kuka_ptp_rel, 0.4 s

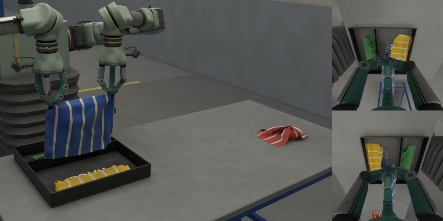R joints 105 25 -87 90 -119 123 55, 512 -102 272, 0 0 -100, -86 50 0, 2, tips 0 -5 146, 6 7 146, -10 6 143. L joints 108 27 -91 93 -114 119 57, 504 114 271, 0 0 -100, 86 50 -1, 0, tips 0 4 146, 6 -8 146, -8 -4 142. Torso joints 394. Base. Camera 1595 -491 655, -75 57 -34, 59 80 4

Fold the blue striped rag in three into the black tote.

R: PTP_REL {A1 0.01, A2 -0.24, A3 -0.03, A4 -0.19, A5 -0.01, A6 0.03, A7 0.03}
R: GRIP(22.5)
L: PTP_REL {A1 -0.03, A2 0.12, A3 -0.01, A4 0.00, A5 0.01, A6 -0.04, A7 -0.10}
L: GRIP(23.5)
SET_base({forward 0.0, left 0.4, turn_left 0.01})
